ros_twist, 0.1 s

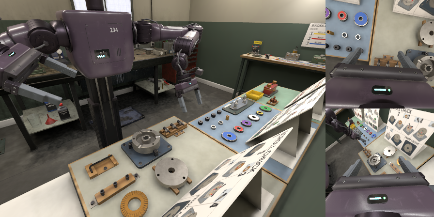R 417 -239 1230, 33 77 -55, 83 -52 -22, 110. L 441 250 1015, 45 3 -89, 7 -100 0, 110. Base. Camera 859 -283 1375, -67 55 -49, 63 77 1

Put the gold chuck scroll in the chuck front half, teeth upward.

right_twist: {linear: {x: 0.053, y: 0.038, z: -0.061}, angular: {x: 0.17, y: 0.28, z: -0.26}}
right_gripper: {position: 0.110}
left_twist: {linear: {x: 0.000, y: 0.000, z: 0.000}, angular: {x: 0.00, y: 0.00, z: 0.00}}
left_gripper: {position: 0.110}
cmd_vel: {linear: {x: 0.000, y: 0.000}, angular: {z: 0.00}}
